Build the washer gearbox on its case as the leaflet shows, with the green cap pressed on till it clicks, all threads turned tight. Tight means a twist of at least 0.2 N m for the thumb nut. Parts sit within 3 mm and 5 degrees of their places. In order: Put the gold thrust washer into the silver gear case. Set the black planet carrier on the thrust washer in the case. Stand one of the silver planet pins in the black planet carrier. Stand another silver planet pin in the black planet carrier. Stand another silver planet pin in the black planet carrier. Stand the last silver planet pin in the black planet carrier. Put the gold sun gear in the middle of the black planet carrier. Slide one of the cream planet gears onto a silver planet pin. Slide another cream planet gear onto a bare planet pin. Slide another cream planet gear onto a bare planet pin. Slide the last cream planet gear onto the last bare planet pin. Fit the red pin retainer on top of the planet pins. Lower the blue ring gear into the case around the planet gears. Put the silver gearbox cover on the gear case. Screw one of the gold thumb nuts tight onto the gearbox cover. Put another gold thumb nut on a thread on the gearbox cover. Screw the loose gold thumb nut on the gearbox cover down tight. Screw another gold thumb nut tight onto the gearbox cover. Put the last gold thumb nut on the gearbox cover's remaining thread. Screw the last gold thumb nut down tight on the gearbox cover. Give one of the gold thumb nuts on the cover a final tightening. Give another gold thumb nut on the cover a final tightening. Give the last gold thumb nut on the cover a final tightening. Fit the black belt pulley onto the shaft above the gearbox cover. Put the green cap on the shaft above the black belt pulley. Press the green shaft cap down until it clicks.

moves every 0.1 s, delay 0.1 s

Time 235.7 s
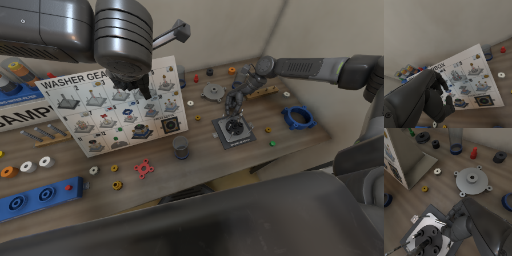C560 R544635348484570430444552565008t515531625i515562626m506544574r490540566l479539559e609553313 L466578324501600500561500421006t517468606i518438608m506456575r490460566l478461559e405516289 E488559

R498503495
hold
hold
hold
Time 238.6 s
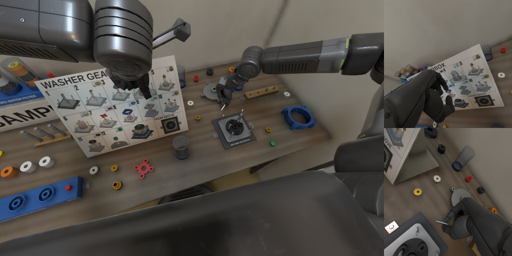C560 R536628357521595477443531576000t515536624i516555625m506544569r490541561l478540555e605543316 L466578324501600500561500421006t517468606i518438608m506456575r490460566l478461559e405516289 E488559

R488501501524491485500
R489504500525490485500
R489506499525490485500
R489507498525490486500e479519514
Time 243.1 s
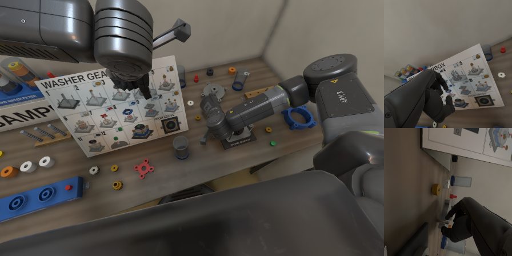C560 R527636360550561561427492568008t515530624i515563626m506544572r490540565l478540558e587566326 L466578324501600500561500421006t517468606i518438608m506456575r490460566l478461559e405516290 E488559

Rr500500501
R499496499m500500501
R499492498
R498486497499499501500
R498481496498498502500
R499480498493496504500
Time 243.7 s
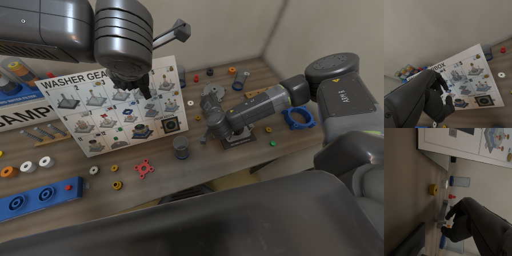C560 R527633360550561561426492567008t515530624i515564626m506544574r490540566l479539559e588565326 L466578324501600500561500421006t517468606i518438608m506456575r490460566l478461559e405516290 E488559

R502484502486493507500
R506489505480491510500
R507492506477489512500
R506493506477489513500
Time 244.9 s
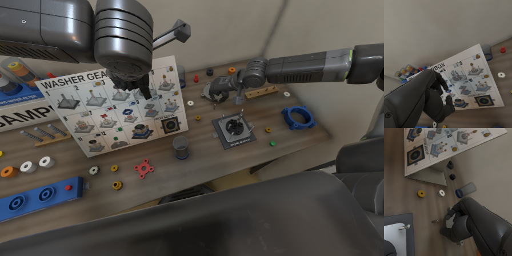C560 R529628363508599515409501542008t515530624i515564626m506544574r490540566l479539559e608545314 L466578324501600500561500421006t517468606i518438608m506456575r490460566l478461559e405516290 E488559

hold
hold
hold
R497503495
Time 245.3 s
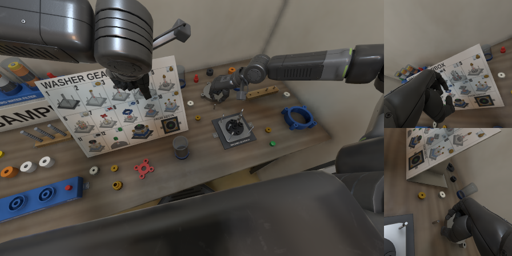C560 R529628363503600508408499539008t515530624i515564626m506544574r490540566l479539559e609546314 L466578324501600500561500421006t517468606i518438608m506456575r490460566l478461559e405516289 E488559

R496507492
R495512491
R496513493
R497512495
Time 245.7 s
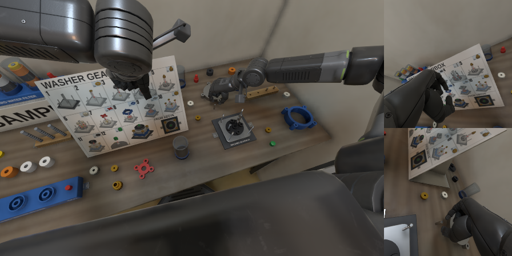C560 R528631361503600508408500539008t515530624i515564626m506544574r490540566l479539559e608547314 L466578324501600500561500421006t517468606i518438608m506456575r490460566l478461559e405516290 E488559

R498509497
hold
R499501499
hold
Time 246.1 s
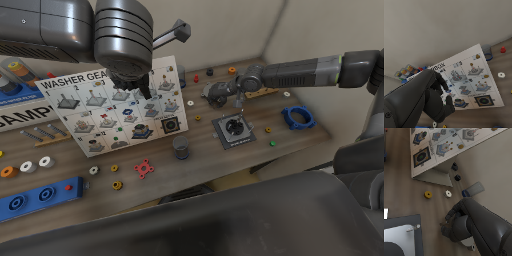C560 R527635360503600508408500539008t515530624i515564626m506544574r490540566l479539559e607549315 L466578324501600500561500421006t517468606i518438608m506456575r490460566l478461559e405516290 E488559

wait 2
Rt500505500i500495500
hold
Rt500505500i501494500
Rt500505500i501494500
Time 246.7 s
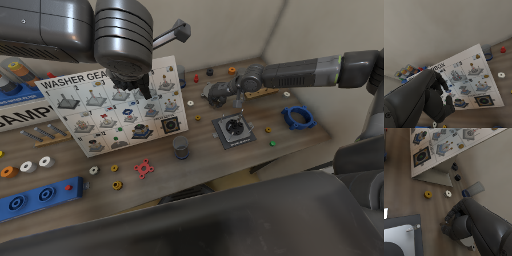C560 R527635360503600508408500539002t515535624i516559626m506544574r490540566l479539559e607549315 L466578324501600500561500421006t517468606i518438608m506456575r490460566l478461559e405516290 E488559

Rt500504500i501494500
Rt500501499i500497499
Rt500503498i500496498m500499499r500500499l500500499
Rm500500498r500500497l500500498
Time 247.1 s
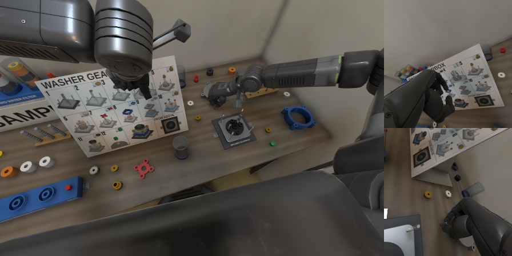C560 R527635360503600508408500539000t515536625i516556626m506544574r490540566l479539559e607549315 L466578324501600500561500421006t517468606i518438608m506456575r490460566l478461559e405516290 E488559

Rt501505499i501496499m500500497
Rr500501498l501500498
R499499499
hold
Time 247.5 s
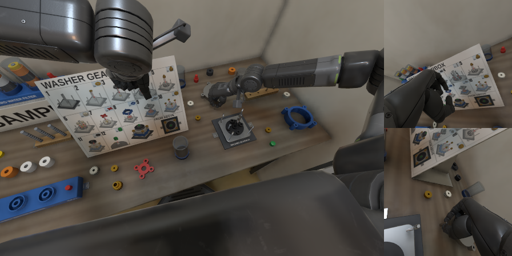C560 R527635360503600508408500539000t515537624i516556626m506544571r490540563l479539557e607549315 L466578324501600500561500421006t517468606i518438608m506456575r490460566l478461559e405516289 E488559

hold
R499495499
R499492499
R499487499
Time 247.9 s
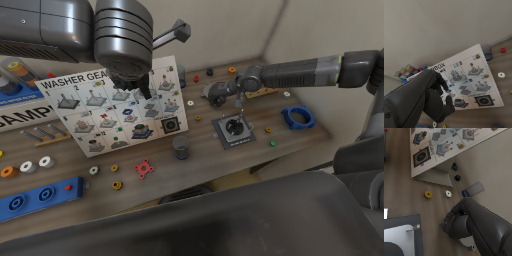C560 R527635360503600508408500539000t515537624i516556626m506544571r490541563l479539556e607549315 L466578324501600500561500421006t517468606i518438608m506456575r490460566l478461559e405516289 E488559

R500485499
R500483499
R500482498500499499500
R503484493500495499500
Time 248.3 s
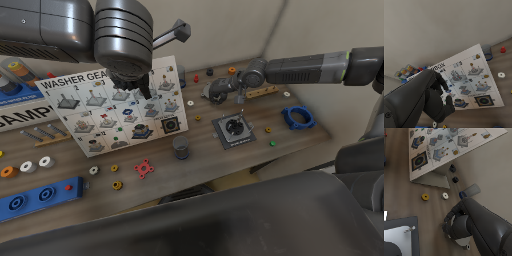C560 R527629361503600508408499539000t515537624i516556626m506544571r490541563l479539556e609547314 L466578324501600500561500421006t517468606i518438608m506456575r490460566l478461559e405516290 E488559

R507486488500490500500
R513485481500483500500
R517481475500477500500
R521477469500472500500e522502475
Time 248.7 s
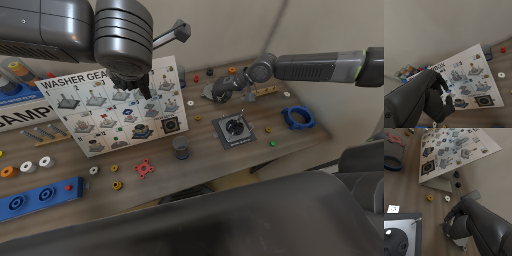C560 R530625357502600509404500528000t515537624i516556626m506544571r490541563l479539556e613546310 L466578324501600500561500421006t517468606i518438608m506456575r490460566l478461559e405516289 E488559

R524475466500468500500e521500475
R524479465499468500500
R521488468499471500500
R516501476499478500500
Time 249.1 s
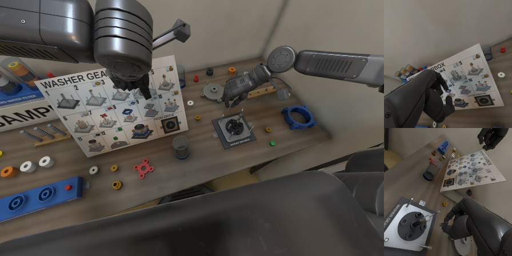C560 R540616344498600509401500485000t515537624i516556626m506544571r490541563l479539556e620546301 L466578324501600500561500421006t517468606i518438608m506456575r490460566l478461559e405516290 E488559

R511513483499484500500
R506521491
R502522496500496499500
R500515499
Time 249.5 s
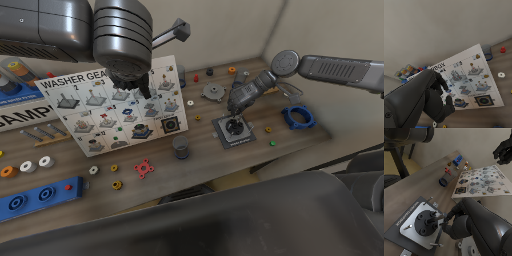C560 R544621338496600508406499467000t515537624i516556626m506544571r490541563l479539556e622549298 L466578324501600500561500421006t517468606i518438608m506456575r490460566l478461559e404516289 E488559

hold
hold
hold
R499502499500501500500
R499504499
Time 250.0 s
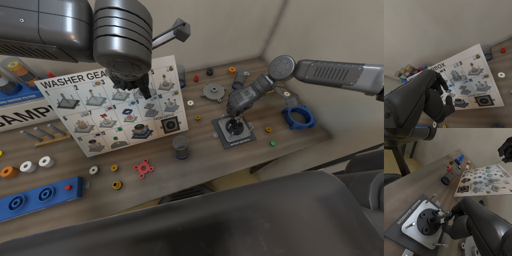C560 R544624338497600508406500466000t515537624i516556626m506544571r490541563l479539556e622550299 L466578324501600500561500421006t517468606i518438608m506456575r490460566l478461559e405516289 E488559

R499506499
R499504499
R499503499
R499502499
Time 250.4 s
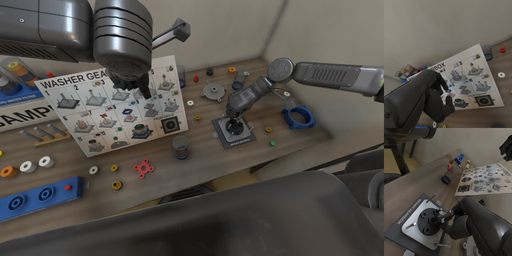C560 R544626338497600508406500467000t515537624i516556626m506544571r490541563l479539556e622550299 L466578324501600500561500421006t517468606i518438608m506456575r490460566l478461559e405516289 E488559

R499501499
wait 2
R499499499
R499500499
R499501499
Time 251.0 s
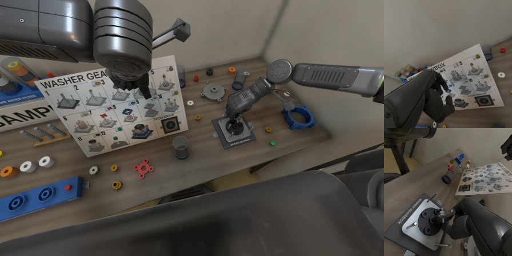C560 R544627338497600508406500467000t515537624i516556626m506544571r490541563l479539556e622551299 L466578324501600500561500421006t517468606i518438608m506456575r490460566l478461559e405516289 E488559

hold
hold
hold
R499500499t501503500i500496499m500500499r500500499
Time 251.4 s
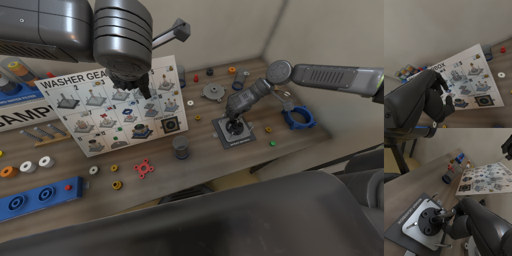C560 R544627338497600508406500467000t515537624i516556626m506544571r490541563l479539556e621551299 L466578324501600500561500421006t517468606i518438608m506456575r490460566l478461559e405516289 E488559

R499501499t500501500i500499500m500500499
Rt500499500i500501500m500500501r500500501
R499498499i500501500m500500501r500500501
R499490499t500498500i500502500
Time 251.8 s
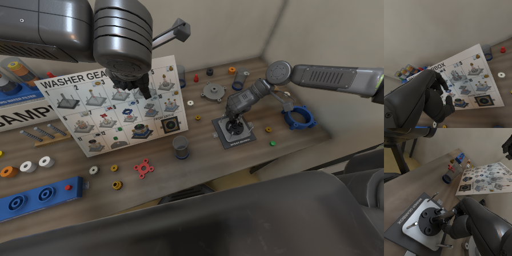C560 R544628338497600508406500467000t515536625i516557626m506544570r490541562l479539556e621551300 L466578324501600500561500421006t517468606i518438608m506456575r490460566l478461559e405516289 E488559

R500480499t500497500i500503500e502491497
R500470500t500495500i499506500l500500501e504489494
R501466501500501500500t500497500m500500502r500500501l500500502
R506470506500506500500r500500502
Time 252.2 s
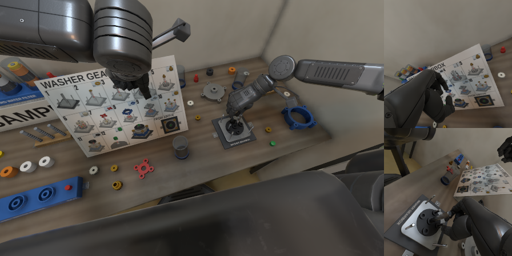C560 R544622338497600508406500467005t515532625i516560626m506544571r490541563l479539557e622548298 L466578324501600500561500421006t517468606i518438608m506456575r490460566l478461559e405516289 E488559

R514477513499512500500m500500502l500500502
R524488523499520500500i500500499r500500502
R532497530498526499500m500500501
R538504536498531499500
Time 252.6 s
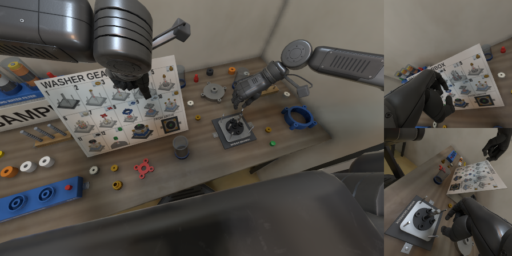C560 R549613343498600508402500480007t515531625i515563626m506544573r490541565l479539559e625547294 L466578324501600500561500421006t517468606i518438608m506456575r490460566l478461559e405516290 E488559

R540507538498533500500
R541510539498533500500
R541511540499534500500
R541512540499534500500e501499500
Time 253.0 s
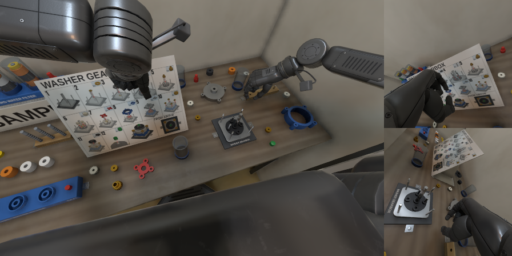C560 R563616357501600505402500522007t515531625i516563625m506544574r490541566l479539559e627549290 L466578324501600500561500421006t517468606i518438608m506456575r490460566l478461559e404516290 E488559

R541512539499533501500e498498504
R541512539499533501500
R540512538499533501500
R537512535499531500500
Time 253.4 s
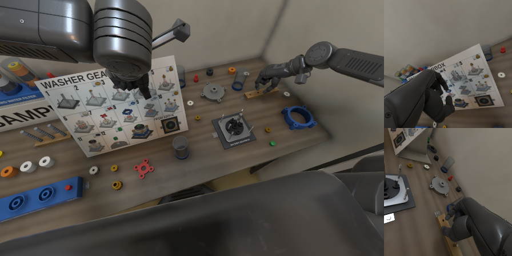C560 R577620371501600502418500557007t515531625i516563625m506544574r490541566l479539559e627549291 L466578324501600500561500421006t517468606i518438608m506456575r490460566l478461559e404516289 E488559

R532510530500526500500
R524508523500520500500
R517507517500515500500
R509504509
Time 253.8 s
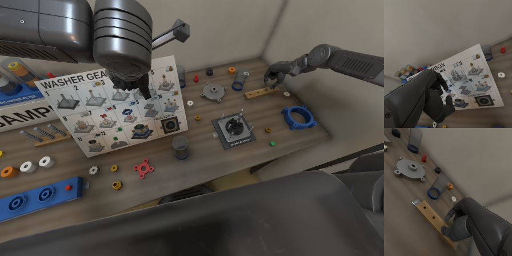C560 R591625384500600500445500584007t515531625i516563625m506544574r490541566l479539559e624549295 L466578324501600500561500421006t517468606i518438608m506456575r490460566l478461559e404516289 E488559

hold
hold
R499498499501500500500
hold
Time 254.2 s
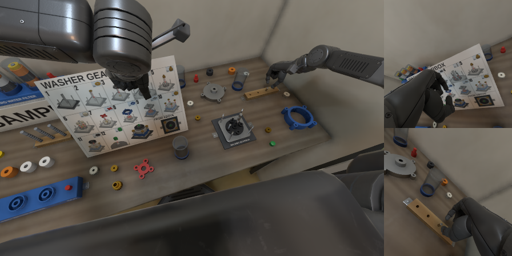C560 R594627387500600500454500589007t515531625i516563625m506544574r490541566l479539559e623550297 L466578324501600500561500421006t517468606i518438608m506456575r490460566l478461559e404516289 E488559

hold
R499503499
R499508499
R498513499
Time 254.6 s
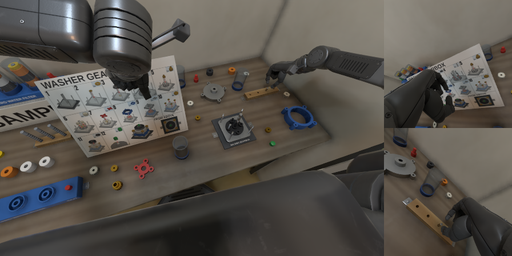C560 R595627388500600500454500589007t515531625i516563625m506544574r490541566l479539559e623550297 L466578324501600500561500421006t517468606i518438608m506456575r490460566l478461559e404516289 E488559

R499514499
R499513500
R499510499
hold
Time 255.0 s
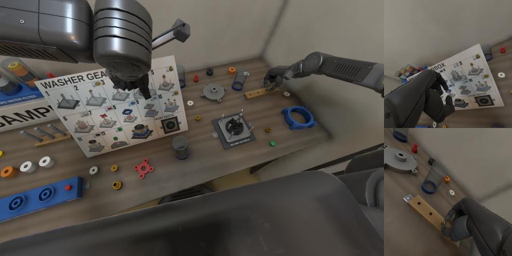C560 R594633388500600500454500589007t515531625i516563625m506544574r490541566l479539559e622552298 L466578324501600500561500421006t517468606i518438608m506456575r490460566l478461559e404516289 E488559

hold
hold
R500499499t500504499i500498500
Rt500506500i500496501e499496501
R499499499i500496500
